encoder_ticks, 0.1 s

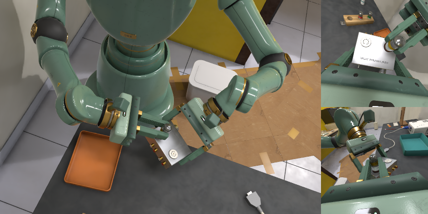R joints 79 -11 -40 52 -108 80 -86, 587 204 181, -15 94 -29, 99 17 4, 21. L joints 51 52 -22 111 -124 81 -24, 586 235 126, 50 -59 -63, -64 -74 18, 100. Torso joints 205. Camera 956 194 888, -52 -1 -85, -24 96 13
2949,1921,1592,2635,820,2956,1070,21,2623,2641,1797,3310,637,2966,1772,100,205

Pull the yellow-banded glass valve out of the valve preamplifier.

2945,1921,1597,2638,832,2951,1049,0,2625,2640,1790,3311,629,2969,1776,90,205
